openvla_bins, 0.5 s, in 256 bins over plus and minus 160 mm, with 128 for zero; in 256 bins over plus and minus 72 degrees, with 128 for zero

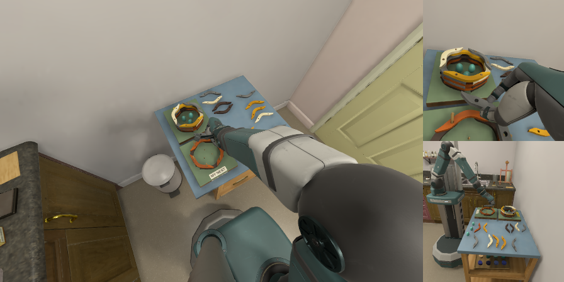R -23 -31 700, -37 38 85, 12 -89 45, 4, tips 16 32 125, 16 58 126, 6 44 70. Base. Head 62 63. Camera 740, 0 -45 -89

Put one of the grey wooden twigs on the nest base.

128 128 128 128 128 128 0 128 128 128 128 128 128 128 128 128 154 128 128 128 128
